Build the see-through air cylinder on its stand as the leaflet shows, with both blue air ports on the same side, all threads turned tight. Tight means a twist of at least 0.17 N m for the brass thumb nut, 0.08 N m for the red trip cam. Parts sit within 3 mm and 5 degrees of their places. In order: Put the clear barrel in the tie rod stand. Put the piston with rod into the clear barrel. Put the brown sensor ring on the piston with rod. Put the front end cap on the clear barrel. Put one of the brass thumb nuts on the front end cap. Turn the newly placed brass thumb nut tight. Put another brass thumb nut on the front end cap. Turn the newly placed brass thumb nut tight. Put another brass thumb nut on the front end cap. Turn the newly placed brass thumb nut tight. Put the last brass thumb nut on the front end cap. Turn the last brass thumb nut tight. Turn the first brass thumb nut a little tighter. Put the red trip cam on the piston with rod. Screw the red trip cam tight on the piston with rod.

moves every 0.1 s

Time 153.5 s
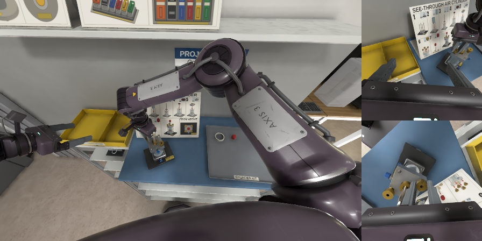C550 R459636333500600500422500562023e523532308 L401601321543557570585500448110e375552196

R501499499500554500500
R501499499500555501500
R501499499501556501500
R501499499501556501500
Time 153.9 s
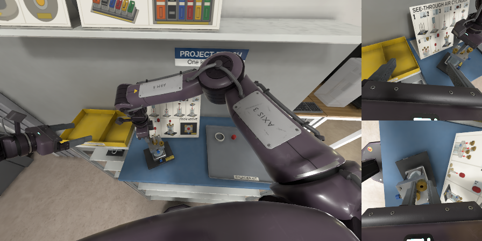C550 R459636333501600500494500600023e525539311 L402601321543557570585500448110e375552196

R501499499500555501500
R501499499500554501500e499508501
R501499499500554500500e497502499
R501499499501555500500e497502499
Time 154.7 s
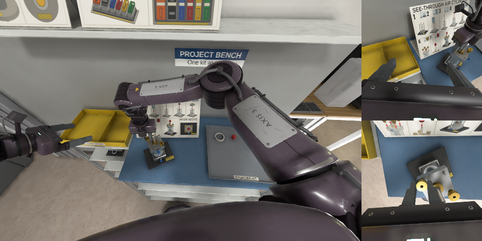C550 R459636333500600500600500496023e526544312 L402601321543557570585500448110e375552196

R501499499501555500500e496499498
R501499499501555501500e497501499
R501499499501554501500e497501499
R501499499500554501500e498500499
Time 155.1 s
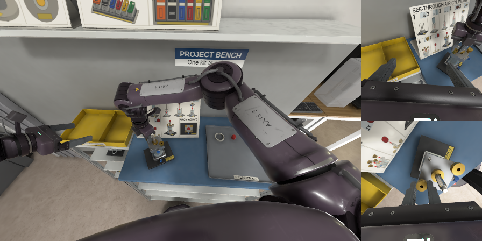C550 R459636333500600500564500423023e526543312 L402601321543557570585500448110e375552196

R501499499500555501500e498500499
R501499499500555500500e497503499
R501499499500555500500e498501499
R501499499501555501500e498499499
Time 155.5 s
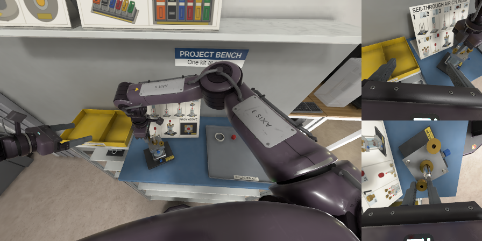C550 R458636333500600500486500401023e526543312 L402601321543557570585500448110e375552196

R501499499501555500500e498500499
R502499499500555500500e498501499
R502499498500556501500
R502499498500552500500
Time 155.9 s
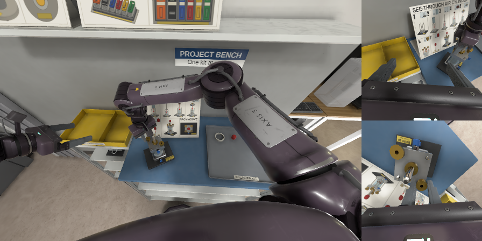C550 R459636333500600501417500443024e527544312 L402601321543557570585500448110e375552195

R501499498500532500500
R501499499500511500500
hold
hold
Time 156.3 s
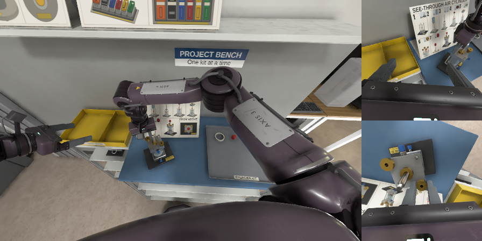C550 R459636333501600500405501469023e527547313 L402601321543557570585500448110e375552195

R501499498500500500510
R501499498500500500507
hold
hold
hold
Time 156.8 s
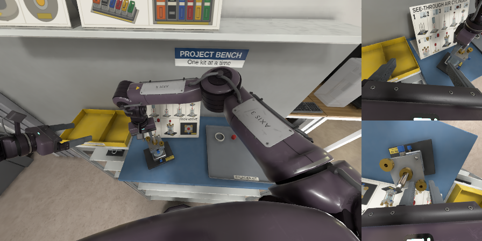C550 R458636333501600500405501469030e527547313 L402601321543557570585500448110e375552196

hold
R503500500500488501500e496495498
R502500499500466500500
R501499499500451500500
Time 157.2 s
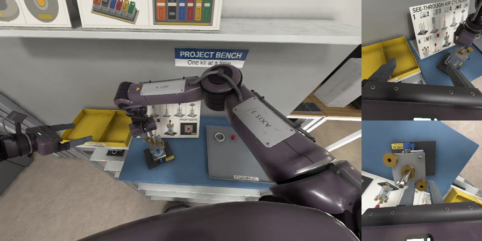C550 R459637333501600500415501447030e526545312 L402601321543557570585500448110e375552196

R501499499500447500500
R502498499500447500500e495485495
R502499499500447500500
R502499499500447500500
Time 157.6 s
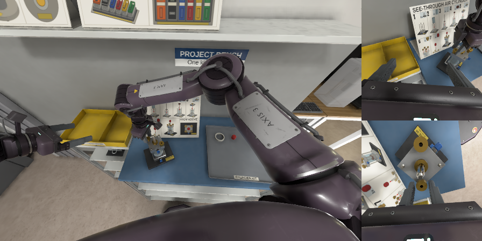C550 R459636333500600500480500402030e525538311 L402601321543557570585500448110e375552196

R501499498500447500500
R501499499500446500500
R502499499500446500500e495497497
R502499499500447500500e497501499
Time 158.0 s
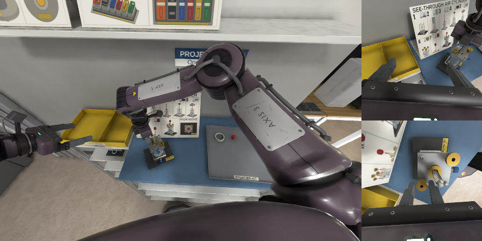C550 R459636333500600500558500418030e524534309 L402601321543557570585500448110e375552196

R501499499500447500500e496500498
R501499500500447500500e496500498
R501499499500447500500e498503500
R502499499500446500500e497504500
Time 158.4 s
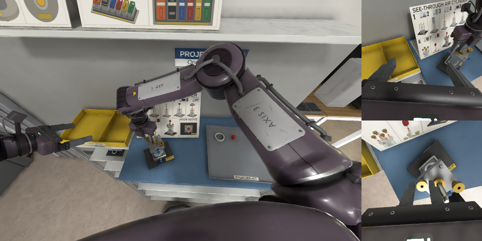C550 R458636333500600500599500486030e523534309 L402601321543557570585500448110e375552196

R502500499500446500500e497502499
R502499499500447500500e497502499
R501499499500447500500e497502499
R501494499500459500500e498500499
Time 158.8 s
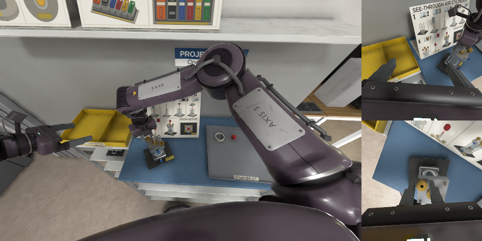C550 R459636333500600500578500563030e524534309 L402601321543557570585500448110e375552196

R501485499500480500500e501498500
R502477499
R502470499
R504468498500501500500
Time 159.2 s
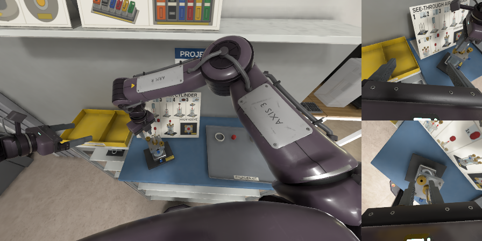C550 R459627333500600500566500575030e526530309 L402601321543557570585500448110e375552196

R508470498500503500500
R517477497501506501500
R530487496502510502500
R541494496503514503500
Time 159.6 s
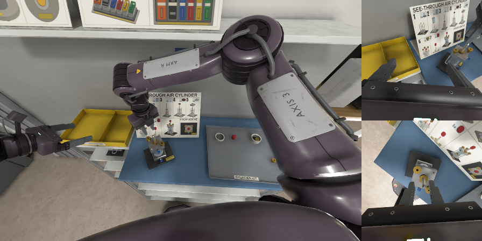C550 R466617332499600502572499569030e536524310 L402601321543557570585500448110e375552196

R548497496504516503500
R550499494504517503516e549496504
R550502494504518503500
R549505494505518502500
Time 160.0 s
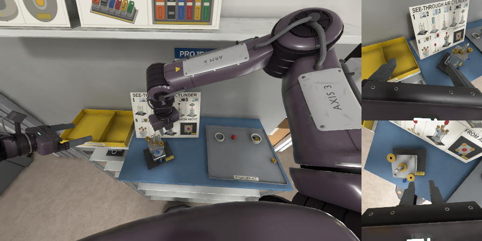C550 R486617330495599510588500548036e559522312 L401601321543557570585500448110e374552196

R549508494505518502500
R549511495505518501500
R550513496505517501500
R549513496505517501500e536506491
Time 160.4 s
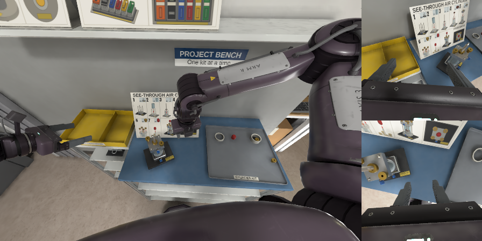C550 R508622328497598519597499522046e578525310 L401601321543557570585500448110e375552196

R549513497505518501500e533507489
R549513500505518500500e533509488
R550514502505517500500e532512486
R550514504505517499500e531512485
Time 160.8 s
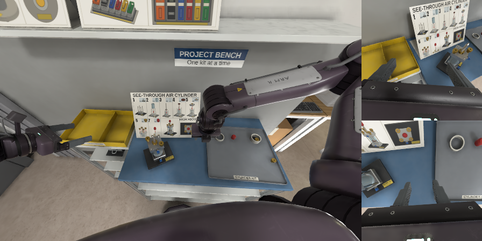C550 R529628328502596527600499495046e594529304 L401601321543557570585500448110e374552196

R550514506505518499500e529513484
R549514506505518499500e527514483
R549514504505518499500e526514481
R549513501506518498500e526519480
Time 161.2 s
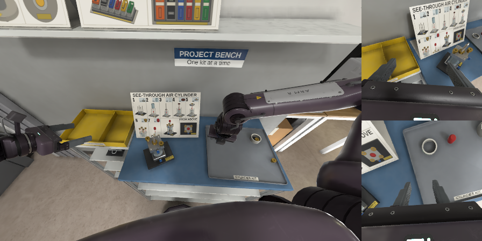C550 R550634330511594532595499468046e607535295 L401601321543557570585500448110e374552196

R549513498506517497500e526523478
R549514494505517497500e524522476
R549514491505518497500e523521472
R548513487504518497500e521522470
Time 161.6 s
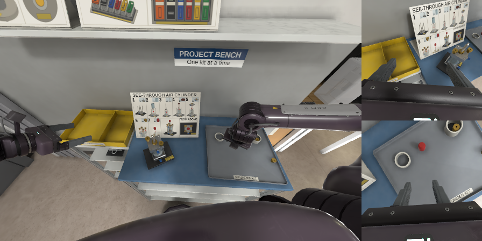C550 R572640328524591534583499444046e618545283 L401601321543557570585500448110e374552196

R548513484504518497500e520522468
R548514484504518496500e515518470
R548514485504517495500
R548513488504517495500
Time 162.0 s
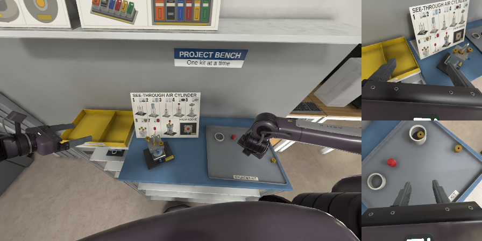C549 R593647322538587531564499424046e625554269 L401601321543557570585500448110e374552196

R547513490504518496500
R547514490503518496500
R548514491502518495500
R547513493502517495500
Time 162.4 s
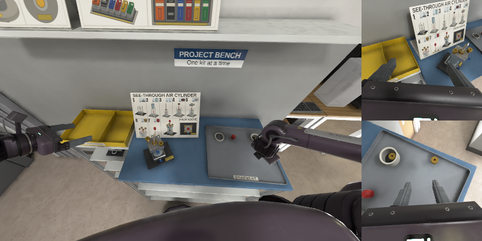C549 R614653318551583522541499409046e627555262 L401601321543557570585500448110e374552196

R544512494502516496500
R536510495502514496500
R525507496502510497500
R514503498501505498500
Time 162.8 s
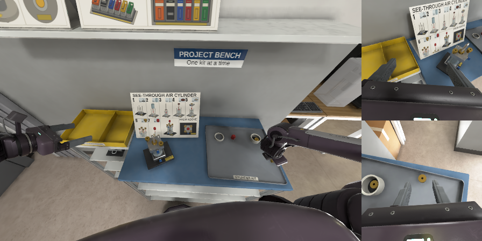C550 R630658316560579513521500402046e627556262 L401601321543558570585500448110e373552196

R506501498
hold
hold
hold
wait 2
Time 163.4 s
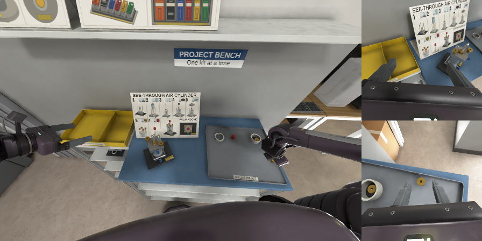C550 R631659315561579512520500402046e627556263 L401601321543557570585500448110e374552196

R499499500
hold
hold
hold
R503505500
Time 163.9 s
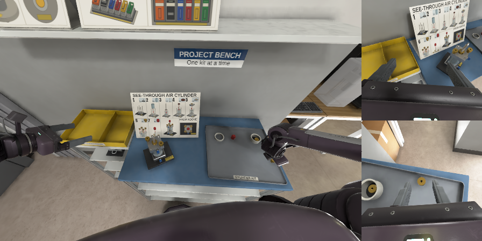C550 R631659316561579512520500402046e627556263 L401601321543557570585500448110e374552196

R507511501
R510517502
R511520503e498504507
R509518502
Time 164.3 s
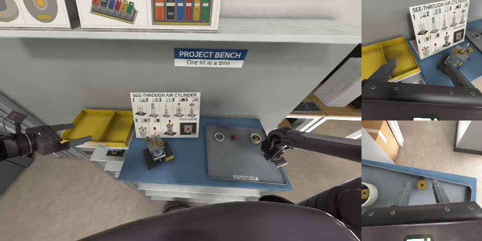C550 R635667317561579512520500402046e626556266 L401601321543558570585500448110e374552196

R506515500500501501500
R504512500
R503510499501500500500
R501505499
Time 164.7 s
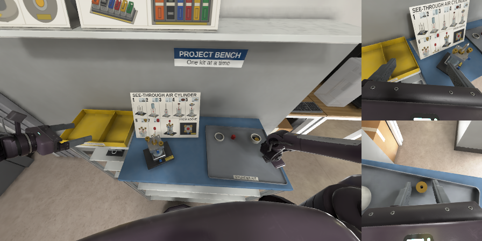C550 R637672317560579512519500402046e625558269 L401601321543557570585500448110e374552196

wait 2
R500500499500500500460
R500500499500500500460
R500499499500500500460
hold
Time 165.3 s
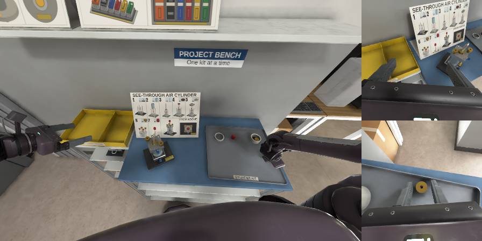C550 R637672317560579512519500402032e625558269 L401601321543557570585500448110e374552196

R500499499500500500468
hold
hold
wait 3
R499491499
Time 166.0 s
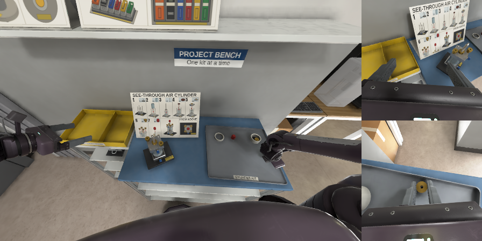C550 R637672317560579512519500402023e625558269 L401601321543558570585500448110e374552196

R497482500500498500500
R491481501500495500500
R482484501500491500500
R473487502500487500500
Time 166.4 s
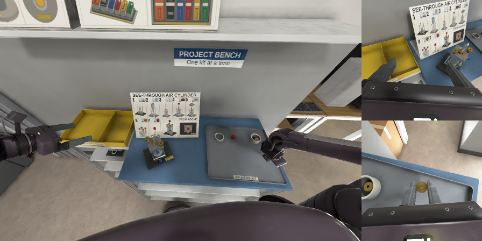C550 R631664318559579518529500404023e627556263 L401601321543557570585500448110e374552196

R467489504500484500500
R464490504500482500500
R464491504501482500500
R464491504501482500500
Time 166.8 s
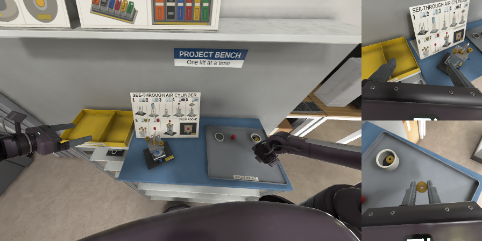C550 R615660320552579533554500416023e628556260 L401601321543557570585500448110e374552196

R464490505500482500500
R465490507500482500500
R465490508500482500500
R464490509500482501500
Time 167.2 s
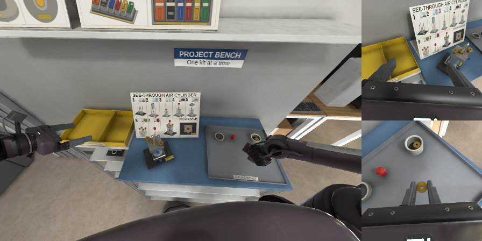C550 R600656324541579546575499434023e628555258 L401601321543557570585500448110e374552196

R464490510500482501500
R466490510501482500500
R466490511501482500500
R465490512500482500500
